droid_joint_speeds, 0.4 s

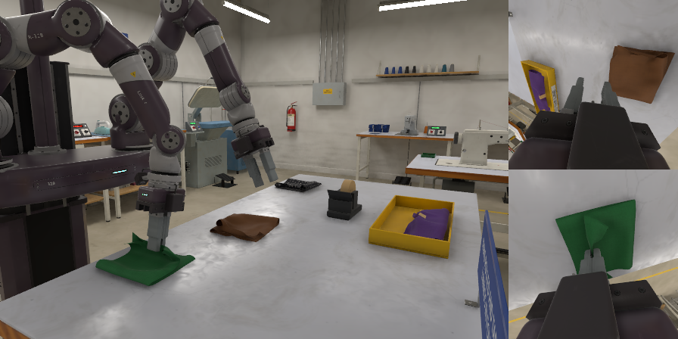R joints -40 26 40 87 -16 36 49, 353 12 896, 0 -21 -98, 8 -97 21, 4. L joints 16 32 -11 135 -98 -6 -6, 459 276 1005, 42 0 -91, -91 -1 -42, 36. Torso joints 744. Base. Camera 931 -455 1195, -56 81 -19, 82 57 0

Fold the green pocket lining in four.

[-0.02, 0.02, 0.01, -0.02, -0.03, 0.00, 0.06, 1.00, 0.00, 0.00, 0.00, 0.00, 0.00, 0.00, 0.00, 0.62, 0.000, 0.000, 0.000, 0.000]
